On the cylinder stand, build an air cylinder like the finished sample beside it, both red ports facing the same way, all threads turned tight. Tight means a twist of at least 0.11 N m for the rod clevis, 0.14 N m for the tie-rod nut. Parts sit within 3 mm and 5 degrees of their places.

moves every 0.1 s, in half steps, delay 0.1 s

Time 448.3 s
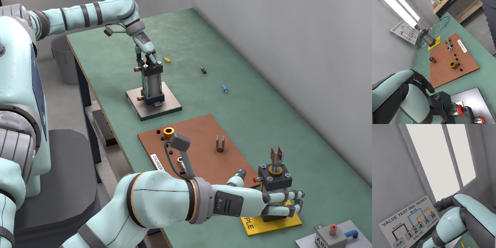C538 R524641397556539574581496441081t513490603i518589604m503590605e424652340 L457723614500600500425500566012t514478591i514444591m505464562e378675598

L498500496500492500500
L498500496500486500500
L498498499500478500500
L498498499500472500500
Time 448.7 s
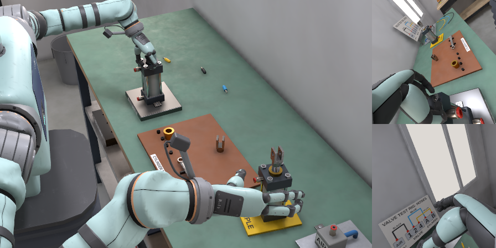C538 R524641397556539574581496441081t513490603i518589604m503590605e424652340 L457723613500600500419500559011t514477591i514444591m505464562e376675598

L498496499500470500500
L498496499501470498500
L498498499501472498500
L498498499500480500500
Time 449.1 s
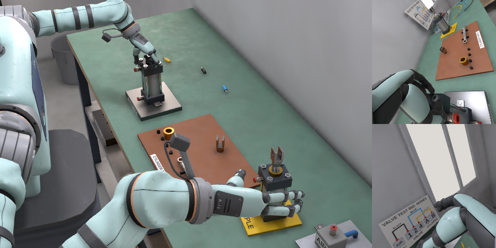C538 R524641397556539574581496441081t513490603i518589604m503590605e424652340 L457723613500600500409500542011t514477591i514444591m505464562e371675597

L498496499500486500500
L500496500500492500500
hold
L500498500
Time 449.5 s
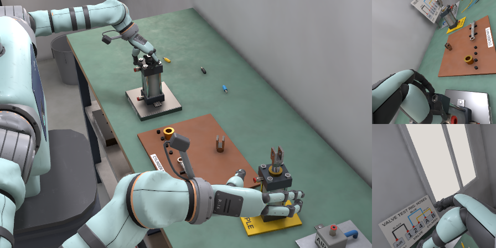C538 R524641397556539574581496441081t513490603i518589604m503590605e424652340 L457723613500600500405500531011t514477591i514444591m505464562e368674596

hold
Lt500499500i500501500
Lt500496500i500505500
hold
Lt500496500i500505500
Li501505500
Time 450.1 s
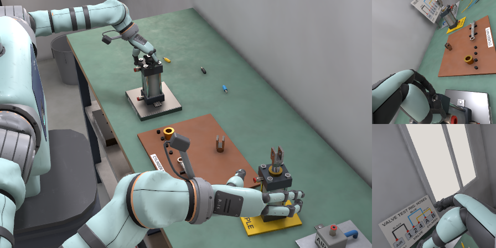C538 R524641397556539574581496441081t513490603i518589604m503590605e424652340 L457723613500600500405500531006t514475591i515448592m505464562e368674596

Lt500503500i501505500
Li501505500
Lt501496498i501504498
Lt501487494i502511493m500500498
